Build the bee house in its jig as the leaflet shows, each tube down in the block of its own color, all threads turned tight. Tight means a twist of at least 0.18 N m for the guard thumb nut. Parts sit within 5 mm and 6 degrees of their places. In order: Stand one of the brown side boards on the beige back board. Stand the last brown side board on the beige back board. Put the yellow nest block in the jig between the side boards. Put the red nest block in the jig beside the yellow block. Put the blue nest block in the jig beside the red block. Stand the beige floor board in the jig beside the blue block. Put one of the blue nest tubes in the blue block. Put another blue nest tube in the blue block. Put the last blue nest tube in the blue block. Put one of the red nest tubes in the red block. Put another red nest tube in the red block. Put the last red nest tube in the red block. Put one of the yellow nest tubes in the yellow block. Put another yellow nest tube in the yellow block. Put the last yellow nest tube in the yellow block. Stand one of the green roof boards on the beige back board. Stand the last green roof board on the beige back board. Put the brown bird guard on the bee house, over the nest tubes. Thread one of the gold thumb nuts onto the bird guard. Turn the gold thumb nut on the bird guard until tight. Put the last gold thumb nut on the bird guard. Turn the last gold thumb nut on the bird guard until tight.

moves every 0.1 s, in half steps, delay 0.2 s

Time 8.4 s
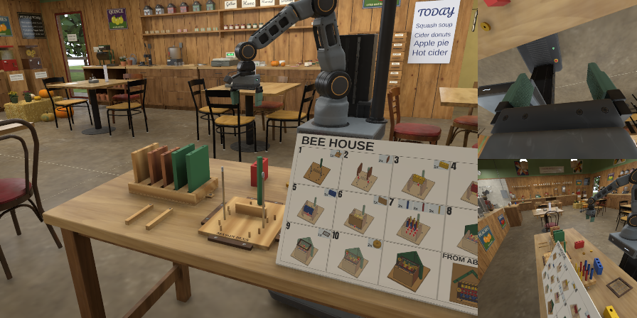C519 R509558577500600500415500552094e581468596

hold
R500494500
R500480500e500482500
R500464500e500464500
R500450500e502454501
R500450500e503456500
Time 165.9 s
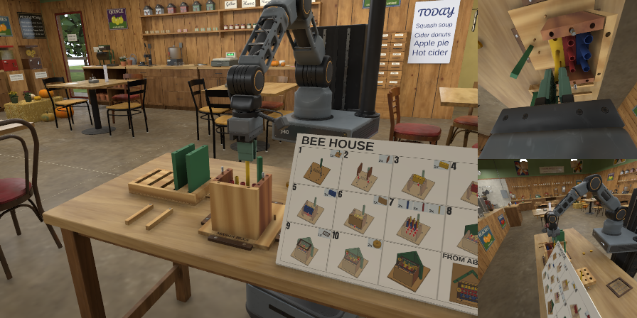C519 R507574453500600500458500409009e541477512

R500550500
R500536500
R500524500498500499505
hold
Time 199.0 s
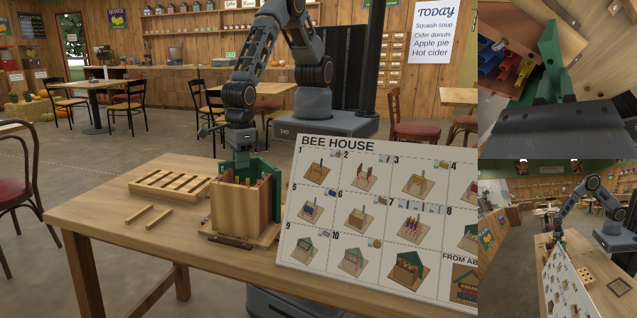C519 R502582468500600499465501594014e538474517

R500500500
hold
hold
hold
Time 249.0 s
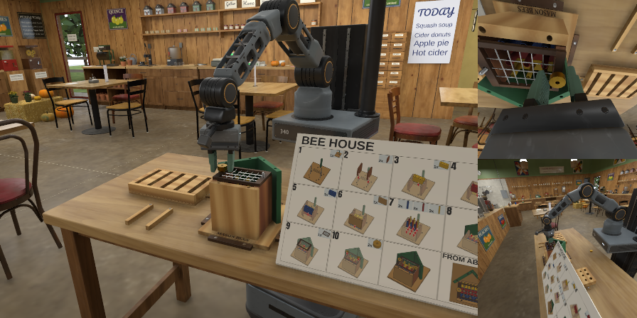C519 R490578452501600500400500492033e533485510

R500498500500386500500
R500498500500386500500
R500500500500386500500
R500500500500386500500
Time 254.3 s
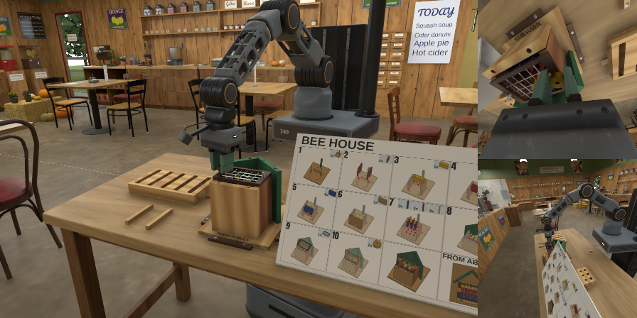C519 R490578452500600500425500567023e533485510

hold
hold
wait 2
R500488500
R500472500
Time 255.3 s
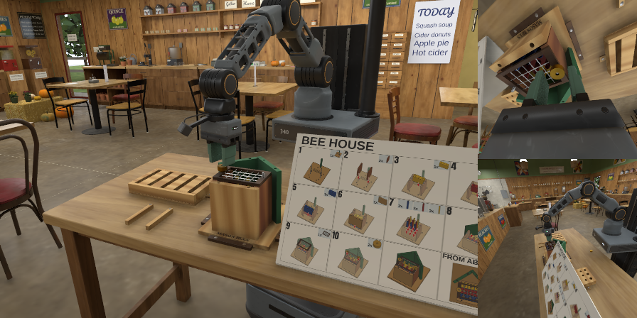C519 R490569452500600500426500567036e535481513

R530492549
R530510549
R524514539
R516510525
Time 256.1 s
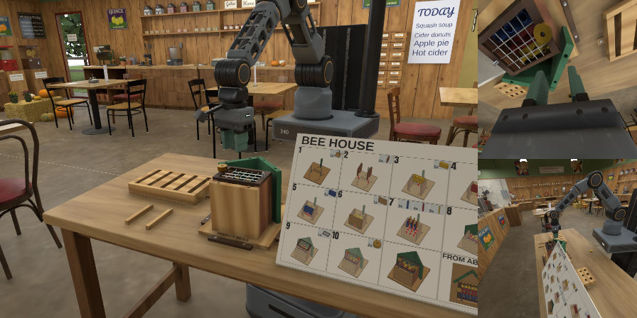C519 R498568465500600500426500567036e540470520

B496500503
R500500500 B483500511
B467499522
B455499532
B454498534
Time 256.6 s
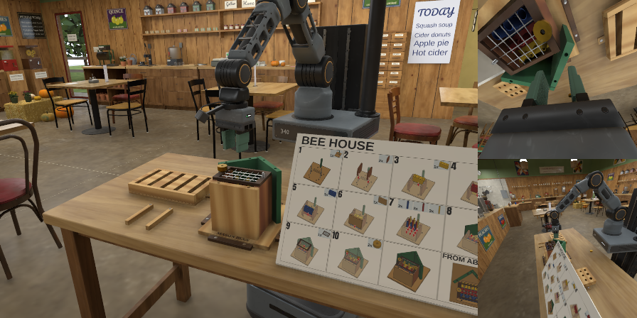C519 R502568466500600500425500566036e545470525

R501500498 B462499527
B478499516
R497502498
hold
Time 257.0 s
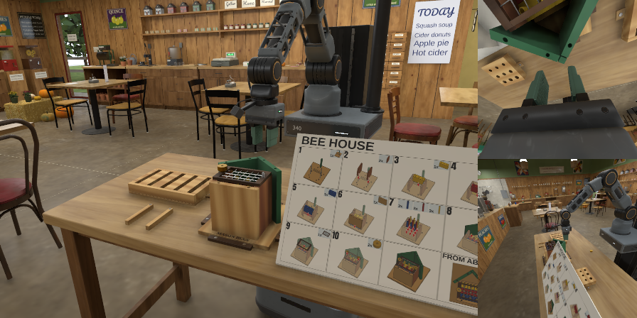C519 R523568475500600500420500560036e558470534

hold
hold
hold
hold
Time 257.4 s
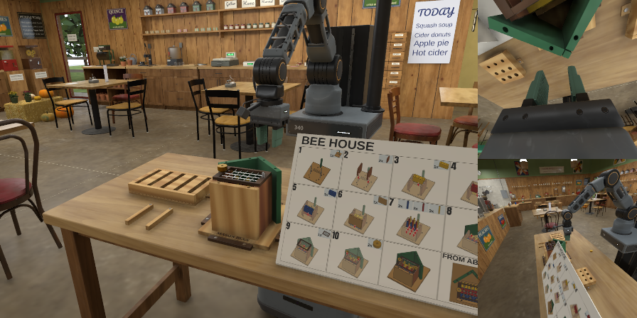C519 R523568474500600500419500559036e558471534

hold
hold
hold
R504506508500494500510
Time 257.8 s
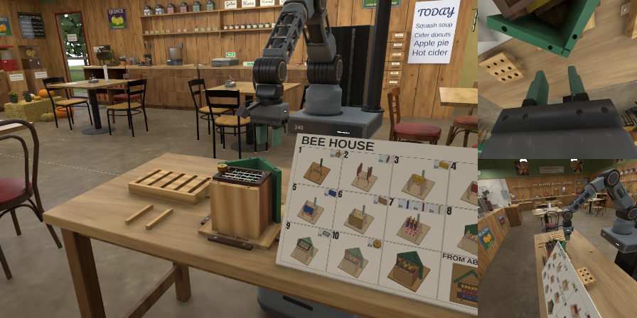C519 R522568475500600500420500559036e558470534

R509512518500488500500
R518522534500478500500
R521530546500470500500
R527538555500464500500
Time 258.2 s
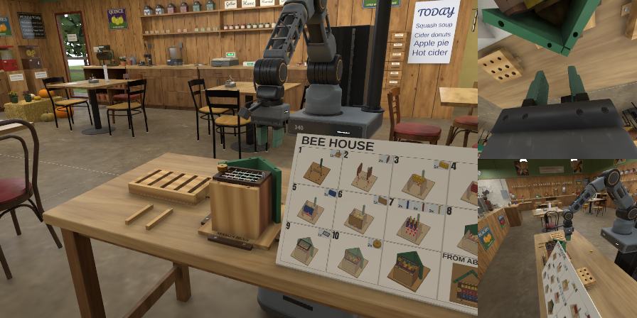C519 R524570477500600500416500555041e559469536

R529540559500462500500
R531540560500462500500
R529540559500462500500
R529540559500460500500
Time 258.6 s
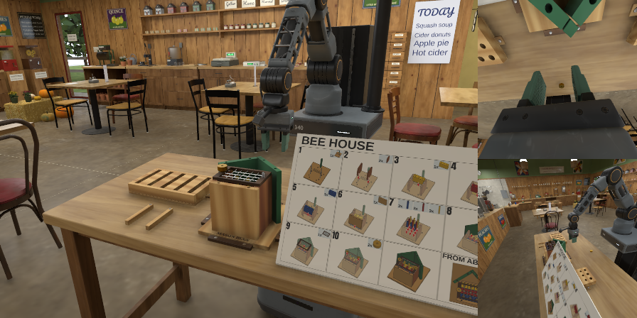C519 R529578489500600500405500531046e560467539

R529542559500460500500
R529540559501460498500
R529540559503462499500
R528540561502462501500
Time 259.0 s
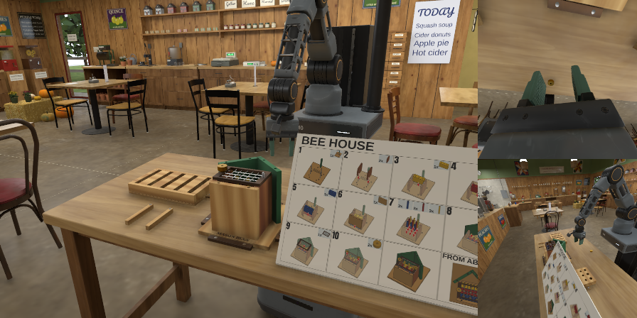C519 R536586501500600499400500503046e560466540

R531542560500460500500
R531540560500460500500
R529542559500462500500
R529542557500464500500
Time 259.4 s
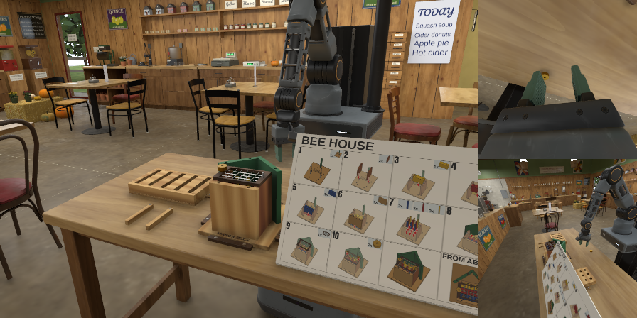C519 R542595513500600500403500475046e558467539

R527544555500464500500
R521538544500470500500
R516532533500478500500
R510524521500486500500
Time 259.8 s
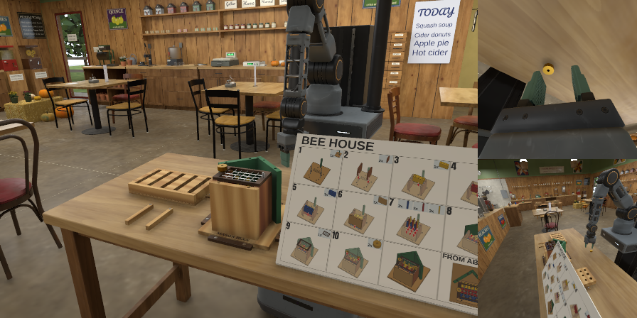C519 R548604525500600500413499450046e555472535

R505518513
R503512507502498501500
R503508502
R501504498500498500500
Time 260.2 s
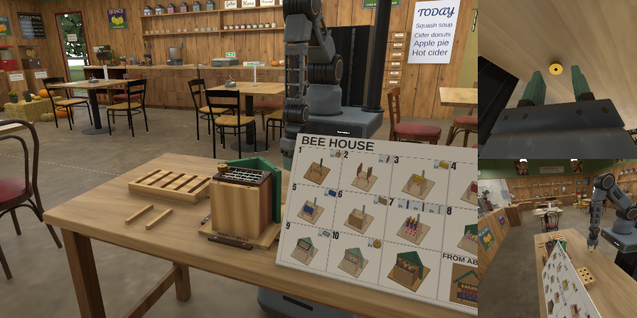C519 R549609529500600499418499443046e552475532

hold
hold
hold
R500506500
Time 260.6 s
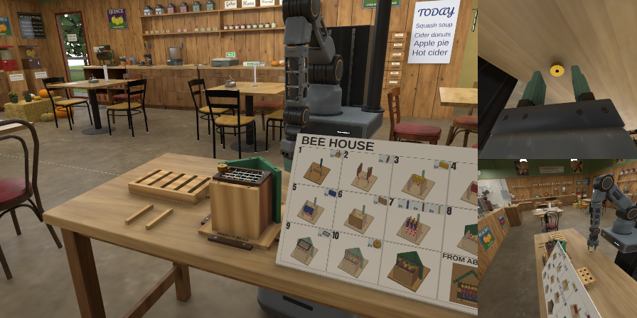C519 R550610529500600500418499442046e552476532

R499516502
R499528502
R500532500
R502526501501500498500
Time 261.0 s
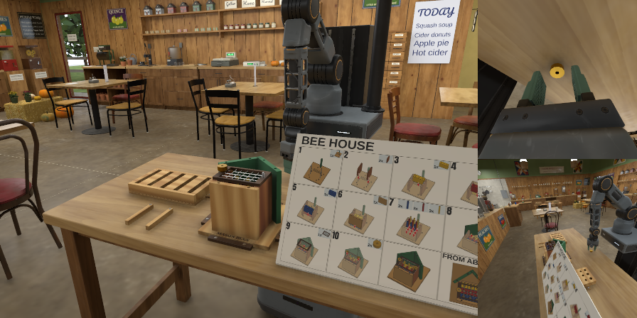C519 R549613529500600500418499442046e550479530

R502518501
R500508500
hold
hold
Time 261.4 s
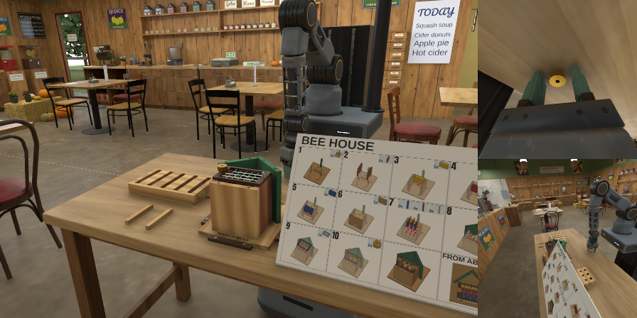C519 R550617529500600500418500442046e549483527

R500500500500500500471
hold
hold
hold
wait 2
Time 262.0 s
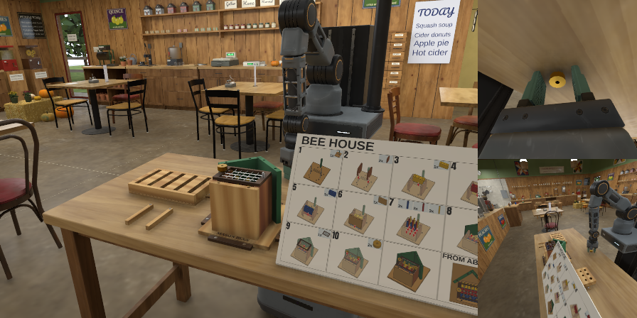C519 R550617529500600500418500442039e549483527

hold
hold
hold
R500500500500500500492
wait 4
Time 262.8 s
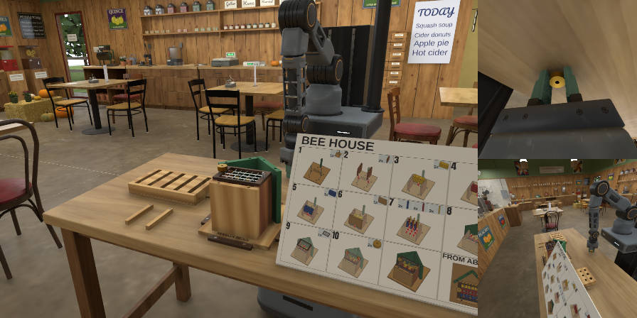C519 R550617529500600500418500442024e549483527

hold
R500486500
R500470500
R500444500
R498422499
R496404492500496500500
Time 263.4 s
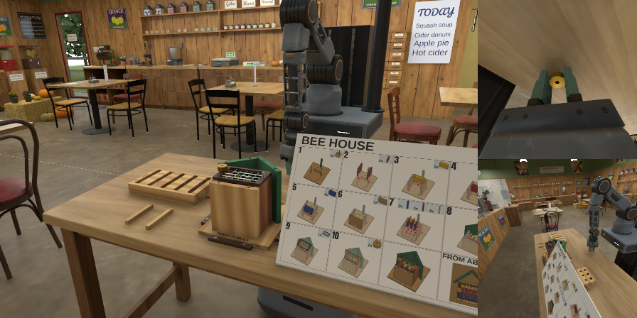C519 R550611529500600500418500442024e551477531

R494398484500492500500
R488398468501484498500
R483406451501478498500
R475422434500472500500
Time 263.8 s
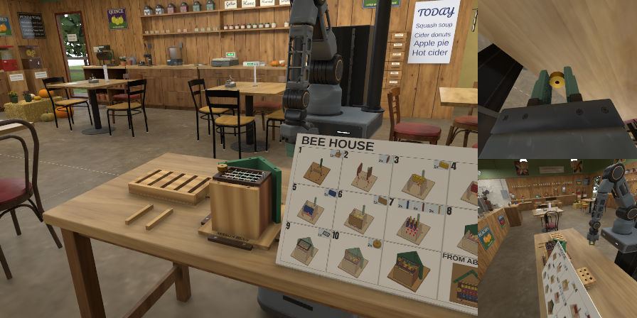C519 R549593527500600500421500439024e560464543

R470440423500466500500
R468460417500462500500
R466476416500462500500
R467486414500462500500
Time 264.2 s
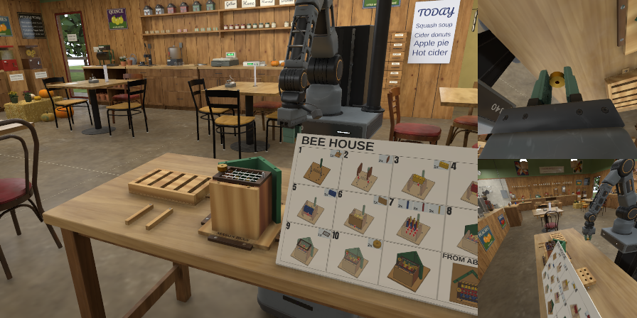C519 R543577511500600501438501421024e567457551

R469490415498462499500
R468490417497462501500
R468490417499462502500
R468490417500462500500
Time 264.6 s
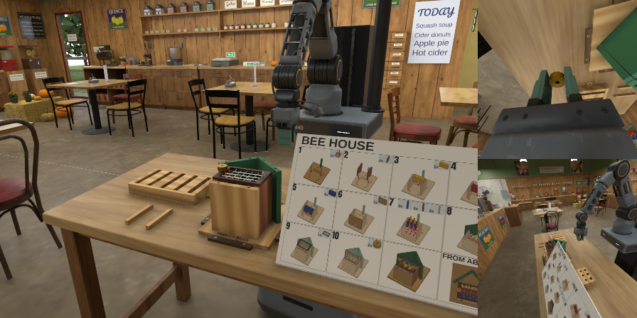C519 R536574494501600500462500407024e564462543

R469490418500462500500
R469490418497462501500
R468490417497462501500
R468490417500462500500
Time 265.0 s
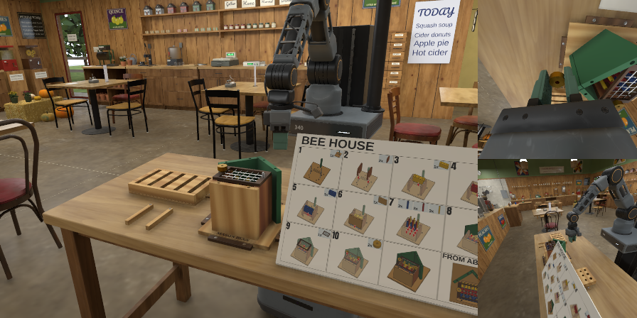C519 R530572476500600500490500401024e560470534

R468490417500462500500
R468492417499462502500
R469494418497464501500
R470496421498466499500
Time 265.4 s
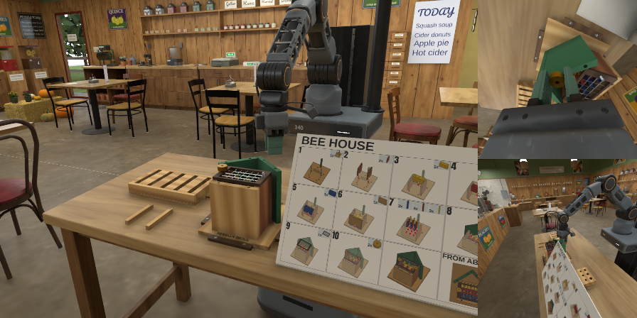C519 R524570461500600501514501401024e558477527

R472498427500468500500
R477504442499474502500
R484508457499480502500
R489510473497488501500
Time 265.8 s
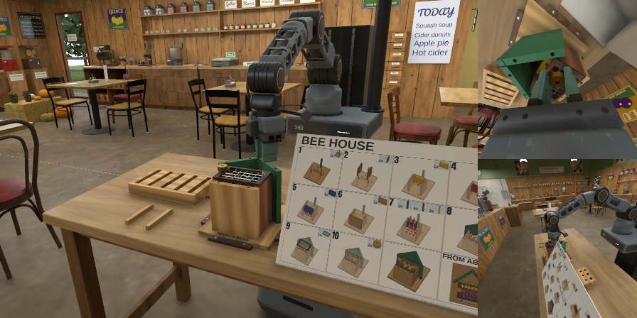C519 R517570444500600501539501408024e553496516

R493510485498494499500
R496508492
R499508497500500500500
R500504500
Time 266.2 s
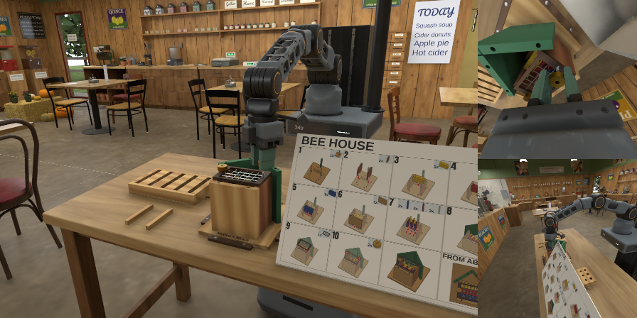C519 R516572440501600500545500411024e552503514

hold
hold
hold
hold
R500500500
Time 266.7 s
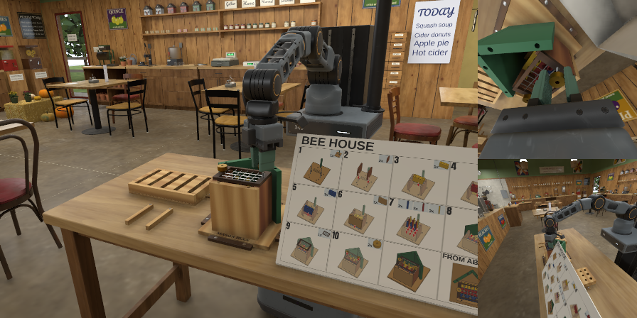C519 R516572440500600500545500411024e552503514

R500504500
R500508500
R500512500
R500512500
R500512500
R500512500
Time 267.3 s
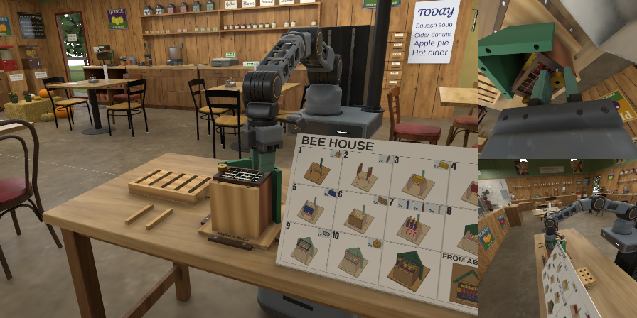C519 R516574440500600500545500411024e552504513

R500510500
R500506500
R500502500500498500504
hold
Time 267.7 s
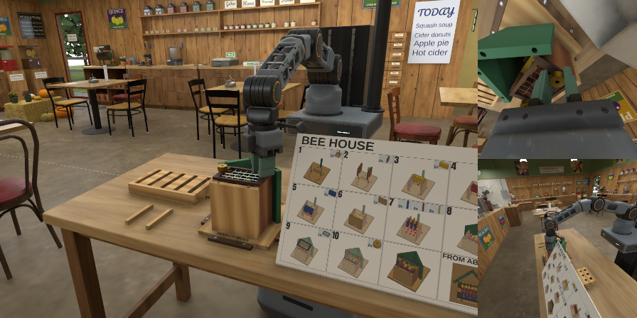C519 R516576440500600500545500411023e552505513

hold
hold
hold
hold
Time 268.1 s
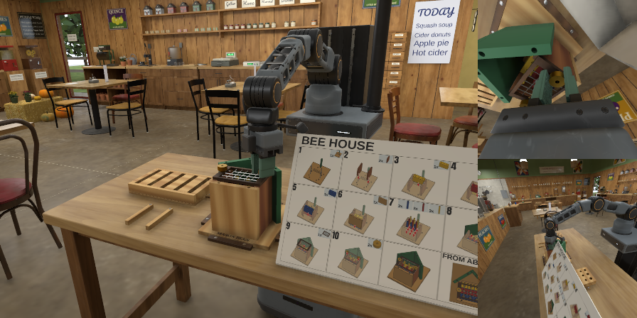C519 R516576440500600500545500411023e552505513

hold
hold
hold
hold
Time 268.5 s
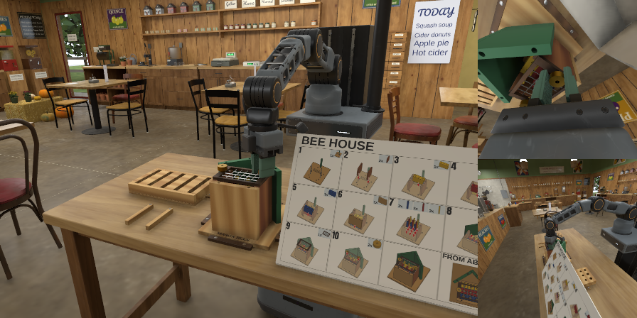C519 R516576440500600500546500411023e552505513

hold
hold
hold
hold
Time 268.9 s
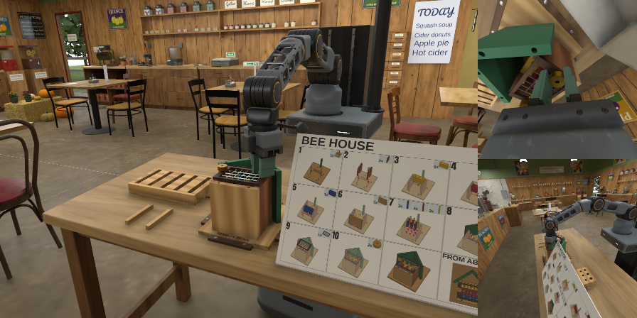C519 R516576440500600500546500411023e552505513

hold
hold
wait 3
R500502500499522502492
R500502500499548502500
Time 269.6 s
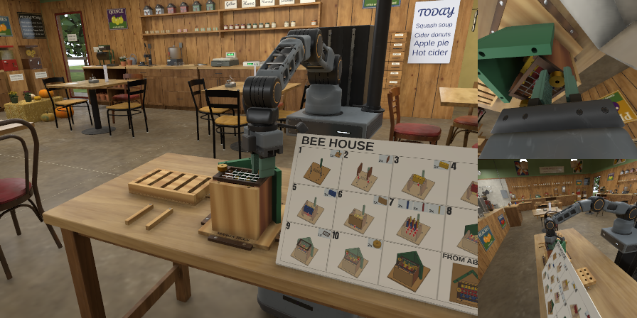C519 R516576440500600500546500411023e552505513

R500502500500578500500
R500502500500600500500
R500502500500610500500
R500502500500612500500
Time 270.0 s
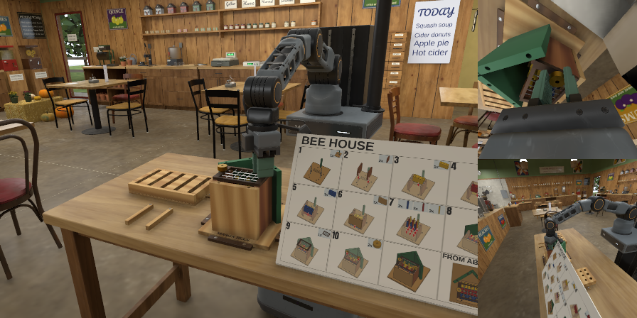C519 R516576440500600500507500400023e552505513

R500502500500612500500
R501502498500608500510
R499502497500592500500
R499502497500566500500
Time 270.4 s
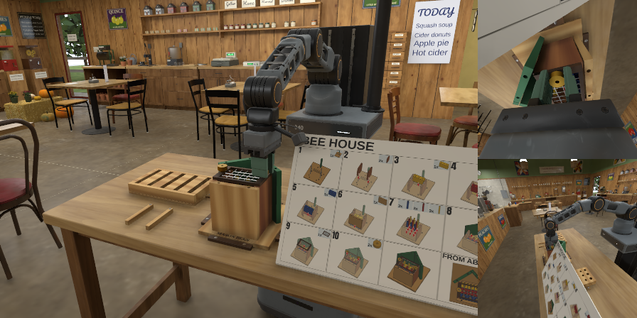C519 R516576440500600500434500425023e552505513

R499502497500536500500
hold
hold
hold
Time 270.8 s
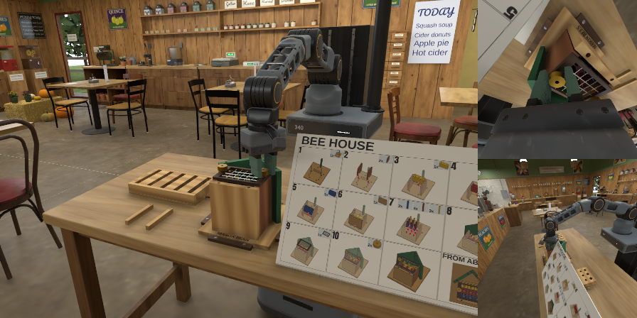C519 R516577440500600500409500458033e552506513

hold
hold
R500498500500478500500
R500498500500452500500
R500500500500424500500
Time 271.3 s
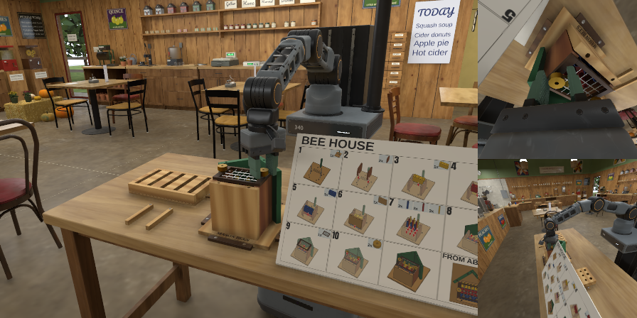C519 R516577440500600500410500456033e552505513

R500500500500402500500
R500500500500392500500
R500500500500388500500
R499500502500388500500
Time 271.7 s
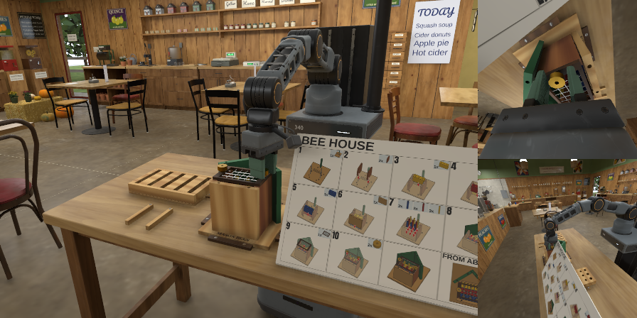C519 R516577440500600500441500419033e552505513

R499500502500392500483
R500500500500412500500
R500500500500436500500
R500500500500464500500
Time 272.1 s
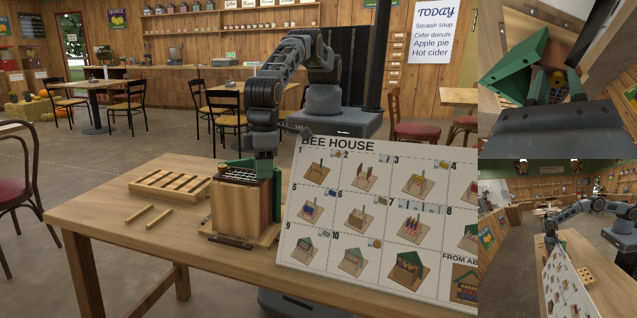C519 R516577440500600500524500403033e552505513

hold
hold
hold
R500500500500500500492
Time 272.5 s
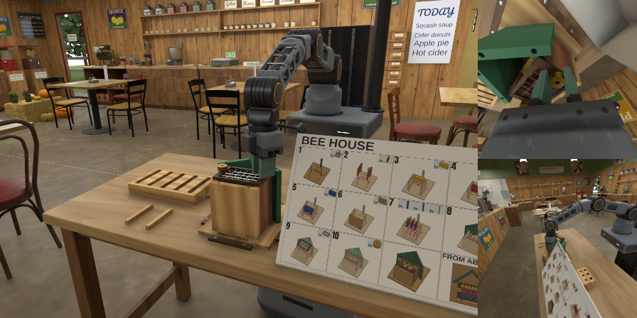C519 R516577440500600500545500411023e552505513

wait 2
R500500500500522500500
R500500500500548500500
R500500500500578500500
R500500500500598500500
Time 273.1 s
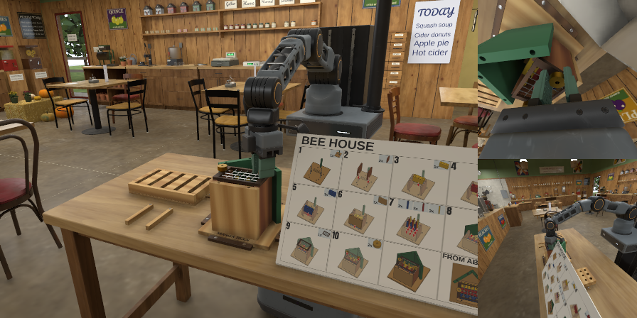C519 R516577440500600500536500407023e552505513

R500500500500608500500
R500500500500610500500
R500500500498612499500
R500500500498608499510
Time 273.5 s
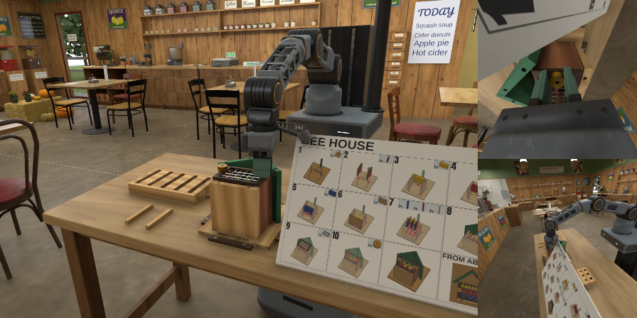C519 R516577440500600500459500409023e552505513

R498500499500590500500
R498500499500566500500
R498500499500536500500
hold
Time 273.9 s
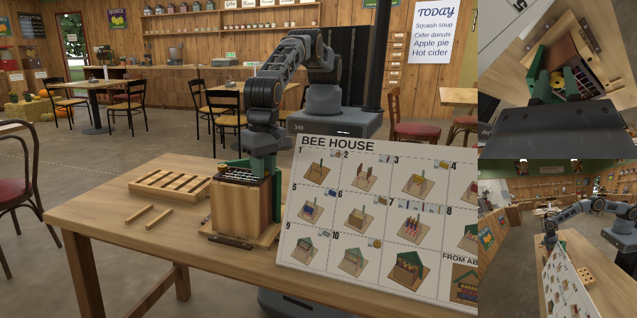C519 R516577440500600500414500448023e552505513

hold
hold
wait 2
R500500500500478500500
R500500500500452500500
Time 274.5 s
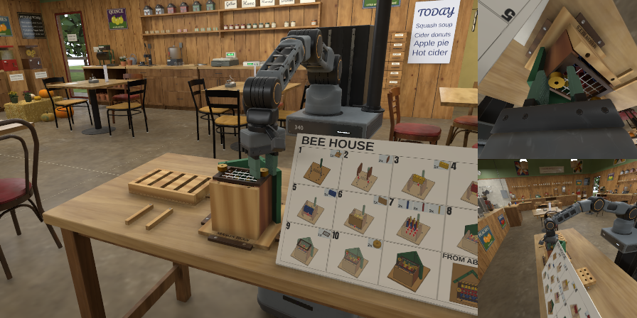C519 R516577440500600500410500457033e552505513

R500500500500422500500
R500500500500402500500
R500498500500392500500
R500500500500390500500
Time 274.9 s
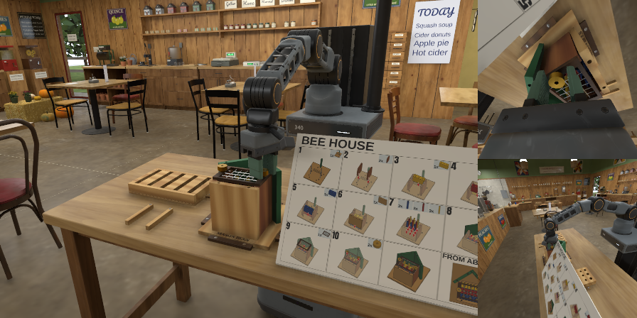C519 R516577440500600500434500425033e552505513

R500500500500388500500
R500500500500392500483
R500500500500410500500
R500500500500434500500
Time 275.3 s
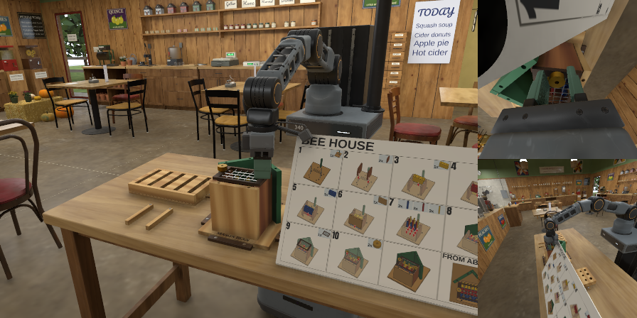C519 R516577440500600500497500400033e552505513

R500500500500464500500
hold
R500500500500498500500
hold
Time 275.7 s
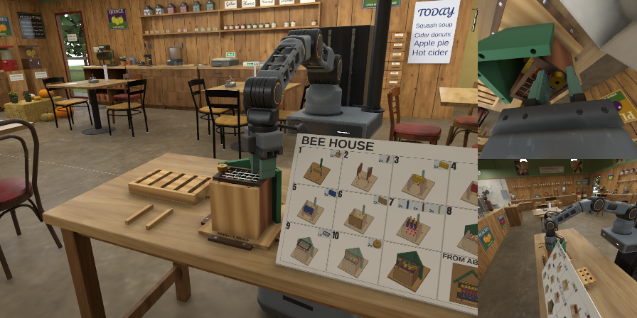C519 R516577440500600500545500411026e552505513

hold
R500500500500500500492
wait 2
R500500500500522500500
R500500500500548500500
R500500500500578500500
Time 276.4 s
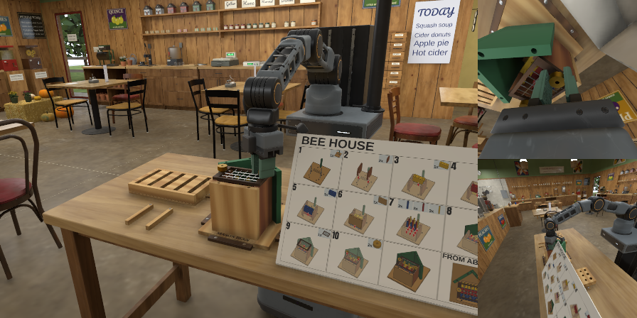C519 R516577440500600500545500410023e552505513

R500500500500598500500
R500500500500608500500
R500500500500612500500
R500500500500612500500
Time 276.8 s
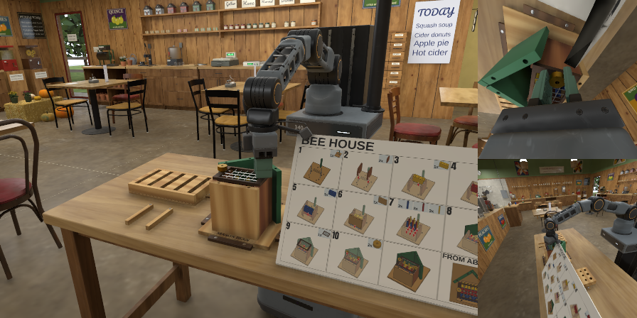C519 R516577440500600500488500401023e552505513

R500500500499608502510
R501500498499590502500
R499500497500566500500
R500500500500536500500
